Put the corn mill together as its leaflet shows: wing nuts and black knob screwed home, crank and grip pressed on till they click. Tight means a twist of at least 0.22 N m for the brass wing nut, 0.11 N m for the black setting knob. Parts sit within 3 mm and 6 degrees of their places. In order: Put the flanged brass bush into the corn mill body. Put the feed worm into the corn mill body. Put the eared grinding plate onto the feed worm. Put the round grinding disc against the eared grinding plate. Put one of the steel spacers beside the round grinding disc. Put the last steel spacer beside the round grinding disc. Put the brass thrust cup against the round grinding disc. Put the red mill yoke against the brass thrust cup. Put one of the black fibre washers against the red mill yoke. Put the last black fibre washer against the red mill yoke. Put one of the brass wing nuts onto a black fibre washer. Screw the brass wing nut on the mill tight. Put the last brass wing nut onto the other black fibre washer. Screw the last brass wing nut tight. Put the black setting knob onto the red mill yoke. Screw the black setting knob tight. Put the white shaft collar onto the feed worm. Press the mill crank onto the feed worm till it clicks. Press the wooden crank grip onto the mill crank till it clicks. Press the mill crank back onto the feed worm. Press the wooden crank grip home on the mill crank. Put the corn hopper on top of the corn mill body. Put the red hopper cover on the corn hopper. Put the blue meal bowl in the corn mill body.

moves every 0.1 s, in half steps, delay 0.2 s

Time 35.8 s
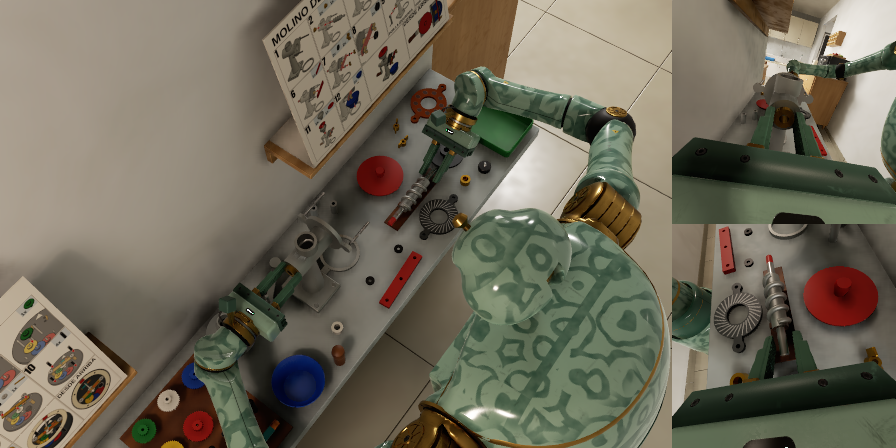C562 R525877478455570444421498561025e612827472 L456842409561501579579499439027e455843302

R502500501500500500475
hold
hold
hold
hold
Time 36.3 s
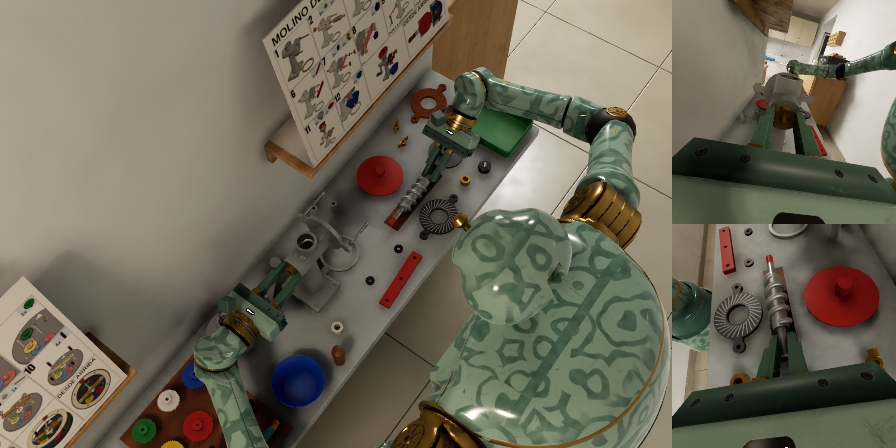C562 R526877478455570444421498561011e612827472 L456842409561501579579499439027e455842302

hold
R500484500
R498466499
R486446491503500504500e505490503
R473434483505500509500
R453434473507500512500
R439440466507500517500
